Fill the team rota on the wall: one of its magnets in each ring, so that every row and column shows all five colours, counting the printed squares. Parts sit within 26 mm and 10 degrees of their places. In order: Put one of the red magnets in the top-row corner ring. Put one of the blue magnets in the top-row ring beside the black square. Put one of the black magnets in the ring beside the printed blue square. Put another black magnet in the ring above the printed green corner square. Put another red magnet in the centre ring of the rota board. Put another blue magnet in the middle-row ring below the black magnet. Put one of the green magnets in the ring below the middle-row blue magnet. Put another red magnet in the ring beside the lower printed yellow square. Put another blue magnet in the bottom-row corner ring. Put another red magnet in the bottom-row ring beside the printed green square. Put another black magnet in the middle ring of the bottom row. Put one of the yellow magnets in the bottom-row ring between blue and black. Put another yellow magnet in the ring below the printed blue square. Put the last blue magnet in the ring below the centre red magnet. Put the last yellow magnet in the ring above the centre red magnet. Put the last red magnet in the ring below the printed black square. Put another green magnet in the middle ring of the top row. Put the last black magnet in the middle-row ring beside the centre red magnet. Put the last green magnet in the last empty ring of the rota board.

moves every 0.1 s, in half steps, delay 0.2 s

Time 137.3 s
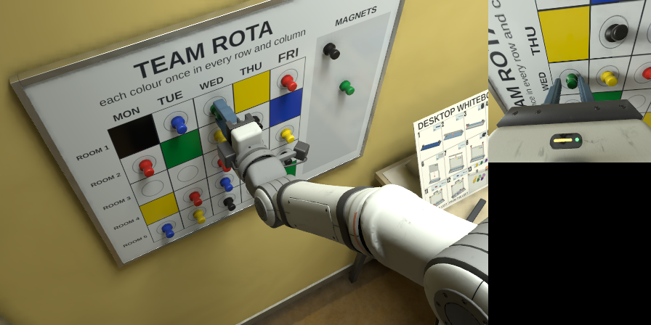C551 R483643399455500590500600500041e548585285

hold
R500500500
hold
hold
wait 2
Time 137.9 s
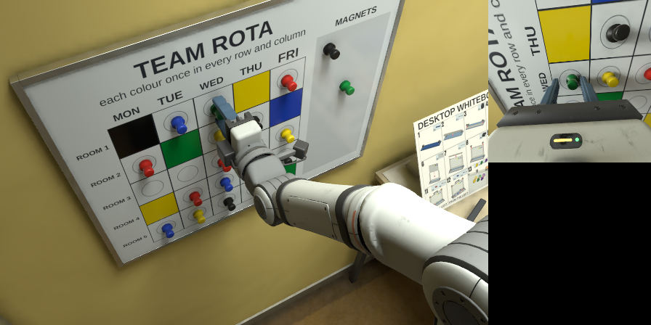C551 R482643400455500590500600500042e548585286

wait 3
R515504478
R534508460
R558498471
R575492496499500501493
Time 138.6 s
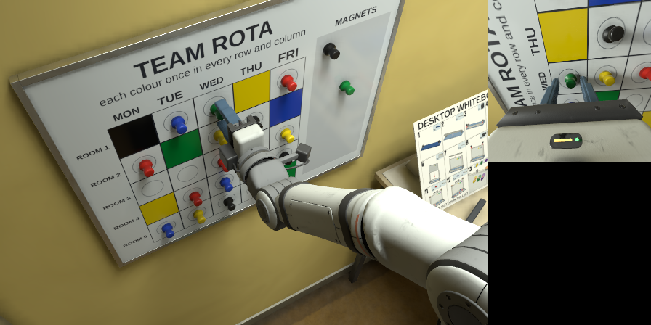C551 R487644394455500589500600500042e550585282

R585488524499500501500
R588484541
R587482547
R587482547
